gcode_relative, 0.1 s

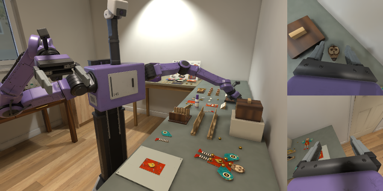R 430 -371 383, 87 11 -48, 13 -99 -1, 94. L 489 826 39, 36 59 -72, 85 -52 1, 66. Base. Camera 897 -481 472, -74 60 -29, 64 77 -4

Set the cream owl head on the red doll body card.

T2 G91 G1 X0.0 Y0.2 Z-4.0
